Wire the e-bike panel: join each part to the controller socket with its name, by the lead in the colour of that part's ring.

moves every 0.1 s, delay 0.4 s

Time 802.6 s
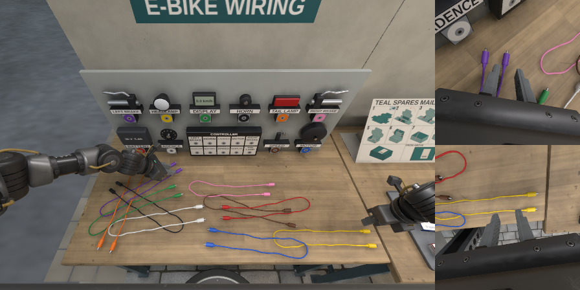C551 R620668298499599510599500510028e654579244 L448691360547581536561500421028e379598299 E500552

L511520512
L508515508
L505509504
L501503502
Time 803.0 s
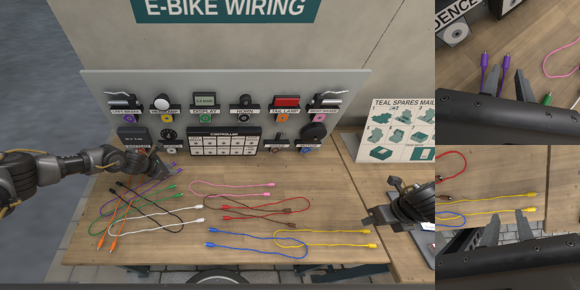C551 R620668298499599510599500510028e654579244 L450695363547581536561500421028e384601301 E500552

L501501500
hold
L500500500500501500472
hold
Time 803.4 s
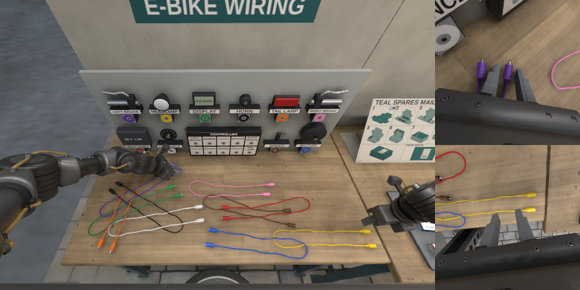C551 R620668298499599510599500510028e654579244 L453701366547581536561500421028e391605303 E500552

hold
L500500500
hold
hold
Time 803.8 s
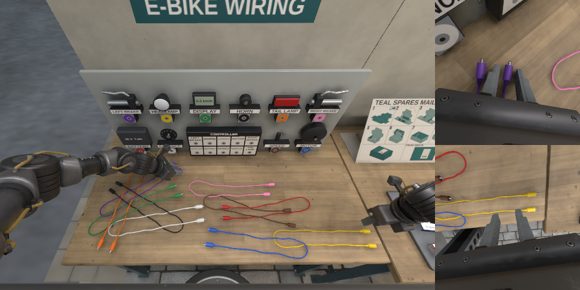C551 R620668298499599510599500510028e654579244 L454701367547581536561500421028e391605303 E500552

L502493499
L506485497500499499500
L519477491500499496500e490490500
L534474484500498493500e492494499
L549475480501497491500
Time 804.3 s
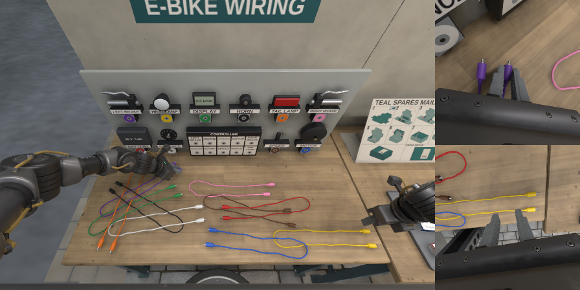C551 R620668298499599510599500510028e654579244 L453701367547581535560500420014e391605303 E500552

L558479481501496490500
L564486484500496492500
L566490488500495494500
L567494493500495497500
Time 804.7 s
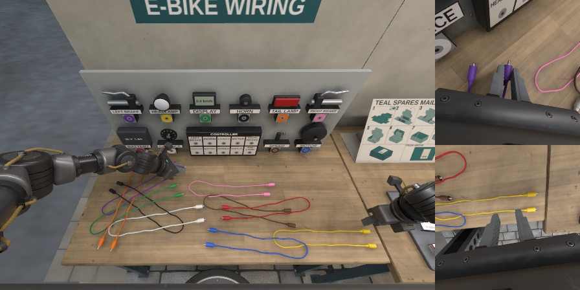C551 R620668298499599510599500510028e654579244 L461694363550578536562497421014e388602303 E500552

L565499497500495501500
L563502503499496505500
L561505506498496507500
L557506511498496510500
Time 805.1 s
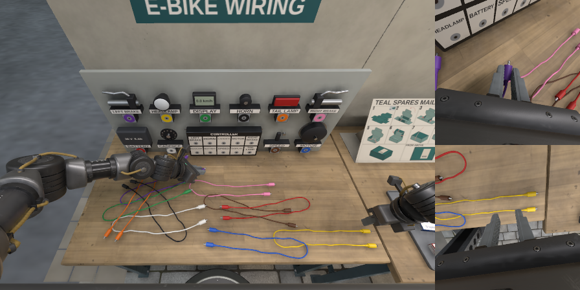C551 R620668298499599510599500510028e654579244 L485687357556572540565491425014e396608304 E500552

L550506513498496511500
L535498511498497509500
L519492506499498506500
L497491501500496504500
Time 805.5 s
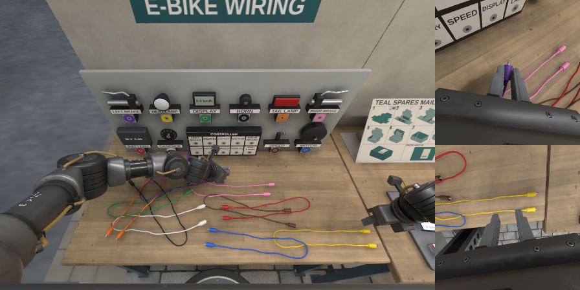C551 R620668298499599510599500510028e654579244 L511688357550575542570492429014e419612309 E500552

L478494498500491504500
L456493498500483504500
L441489499501476504500
L432483504502473503500
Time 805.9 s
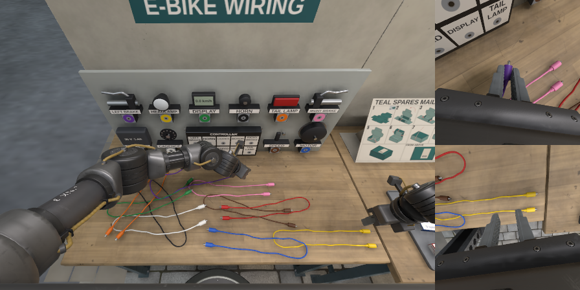C551 R620668298498599510599500510028e653579244 L526688361539582542574500432014e441609312 E500552

L431478508503473501500
L431475514504473499500
L434476519506474498500
L448485528506478498500
